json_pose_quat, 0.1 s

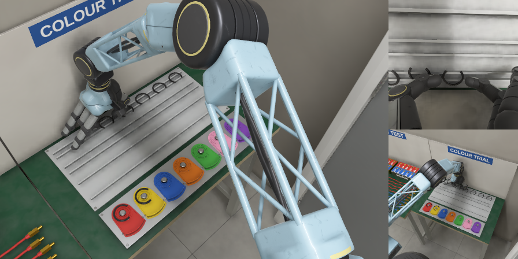R 880 -50 9, 5 2 -100, -10 99 2, 48, tips 0 -36 158, 30 125 157, 0 35 160, -30 122 159. Camera 186 172 951, 44 -38 -81, -58 -81 6
{"arm": {"position": [0.880, -0.050, 0.009], "rotation": [0.025, -0.052, 0.998, 0.011], "gripper": 0.048, "thumb": [0.000, -0.036, 0.158], "index": [0.030, 0.125, 0.157], "middle": [0.000, 0.035, 0.160], "ring": [-0.030, 0.122, 0.159]}}

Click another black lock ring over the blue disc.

{"arm": {"position": [0.880, -0.050, 0.005], "rotation": [0.026, -0.052, 0.998, 0.011], "gripper": 0.039, "thumb": [0.000, -0.032, 0.158], "index": [0.030, 0.124, 0.156], "middle": [0.000, 0.030, 0.160], "ring": [-0.030, 0.124, 0.157]}}
